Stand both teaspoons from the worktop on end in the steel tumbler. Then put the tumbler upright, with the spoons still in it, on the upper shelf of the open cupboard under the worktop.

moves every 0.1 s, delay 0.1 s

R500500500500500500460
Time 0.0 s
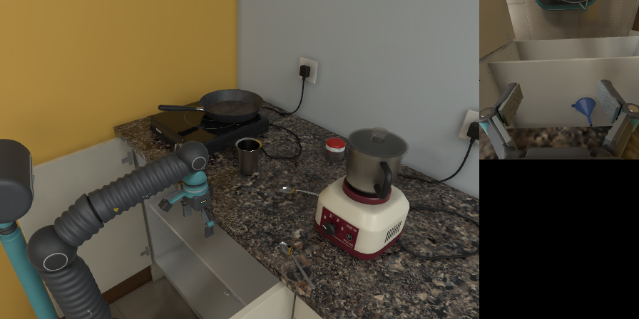C533 R473682442500600500436500576096e396658396

R496498496500500500460
R490495490500501499460
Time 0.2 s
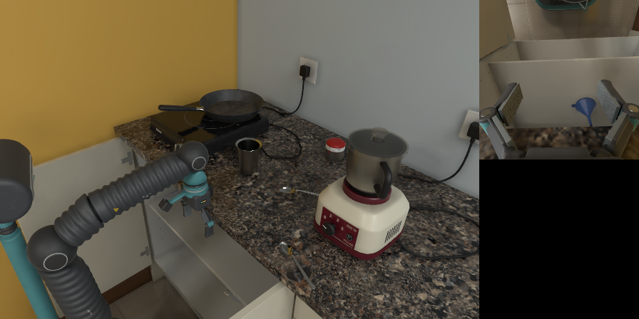C533 R473681441500600500435500576096e395658395

R486486483502504496500
R487476477503507494500
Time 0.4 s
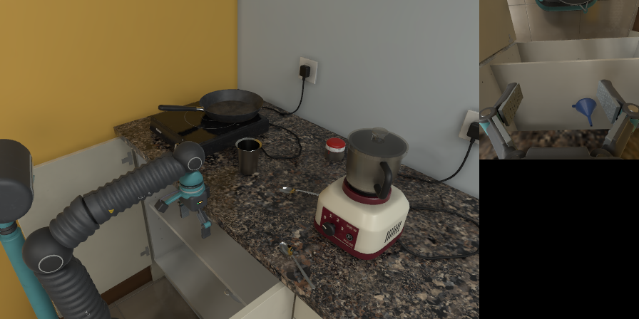C533 R470679438502600501437501578089e391658393

R496462479503509492460
R511451488503510491472
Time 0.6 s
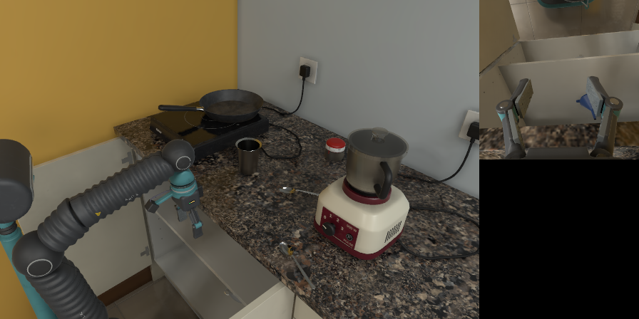C533 R469671433508600504443502582052e388659393

R527448498503512490500
R539453505502514490500
